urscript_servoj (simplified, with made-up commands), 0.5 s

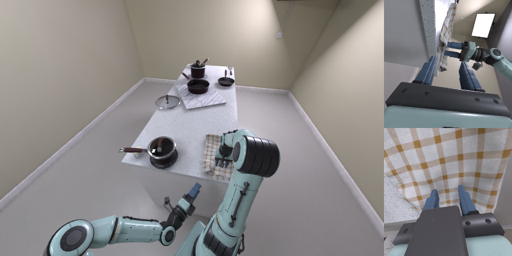R joints 86 -2 29 121 -9 42 8, 148 -484 927, -1 0 -100, -86 -50 0, 46. L joints -11 66 33 137 -34 -57 -137, 161 -271 944, 9 -99 -8, -2 -9 100, 53. Torso joints 333. Camera 10 -61 1623, 48 -54 -69, -75 -67 0
right: servoj([1.4977, -0.0286, 0.5005, 2.1044, -0.1612, 0.7327, 0.1371])
right: rq_move(131)
left: servoj([-0.1954, 1.1507, 0.5808, 2.3920, -0.5861, -0.9925, -2.3984])
left: rq_move(111)
set_torso([0.333])

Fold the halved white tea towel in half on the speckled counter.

right: servoj([1.4919, 0.0047, 0.5007, 2.1144, -0.1946, 0.6968, 0.1672])
left: servoj([-0.1960, 1.1508, 0.5810, 2.3909, -0.5856, -0.9917, -2.3980])
